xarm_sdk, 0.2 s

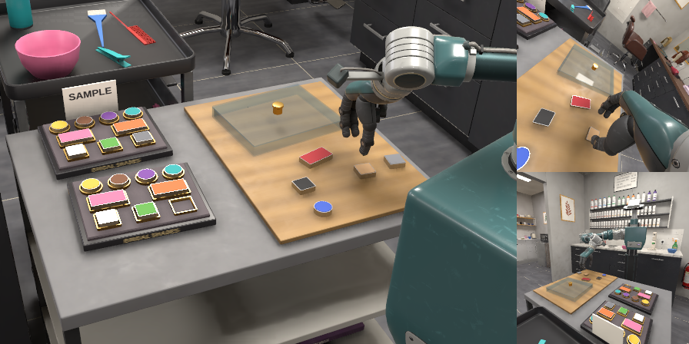R 501 -306 84, -1 0 -100, 90 -43 -1, 42, tips 15 18 124, 24 75 126, 7 75 126, -10 40 66, -21 39 60. Camera -156 518 734, 60 -55 -57, -66 -75 4
arm.set_servo_cartesian([501.1, -305.5, 84.1, -179.3, 0.0, 64.6])
arm.set_gripper_position(373)
arm.move_thumb(14.7, 18.2, 124.3)
arm.move_index(23.6, 75.3, 125.5)
arm.move_middle(6.6, 75.4, 125.6)
arm.move_ring(-9.7, 40.0, 65.9)
arm.move_little(-20.9, 39.3, 59.8)

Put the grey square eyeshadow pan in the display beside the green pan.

arm.set_servo_cartesian([484.1, -357.3, 81.4, -179.8, 0.0, 64.1])
arm.move_thumb(14.8, 18.2, 124.3)
arm.move_index(23.6, 75.4, 125.5)
arm.move_middle(6.6, 75.6, 125.6)
arm.move_ring(-9.7, 39.9, 65.8)
arm.move_little(-20.7, 39.4, 60.0)
